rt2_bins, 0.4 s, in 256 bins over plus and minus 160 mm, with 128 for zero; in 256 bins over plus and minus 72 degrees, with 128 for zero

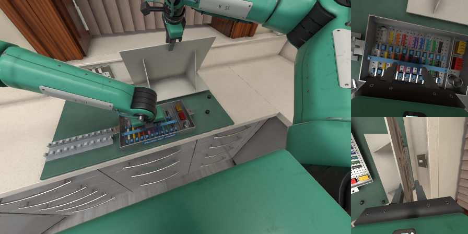R 692 -186 290, 50 -1 -87, 87 -1 50, 29. L 462 -20 68, 33 0 -94, 0 -100 0, 68. Base. Camera 129 -27 510, 60 -20 -78, -31 -95 0

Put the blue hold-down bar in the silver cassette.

0 129 192 128 128 128 128 188 115 176 158 127 134 128 98 128 128 128
